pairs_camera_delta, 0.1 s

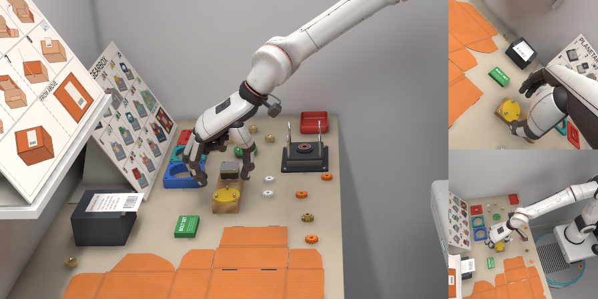R -2 56 1679, 9 85 52, -100 8 3, 73, tips 21 19 176, 34 114 178, 9 114 178, -14 57 94, -31 56 85. Base. Camera 1677, -9 -89 -44

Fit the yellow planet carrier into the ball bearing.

position x=+2 y=+12 z=+6 rotation rx=+0.0 ry=+0.0 rz=-0.1 grip=+1 thumb thumb_x=+0 thumb_y=+0 thumb_z=+0 index index_x=+0 index_y=+0 index_z=+0 middle middle_x=+0 middle_y=+0 middle_z=+0 ring ring_x=+0 ring_y=+0 ring_z=+0 little little_x=+0 little_y=+0 little_z=+0
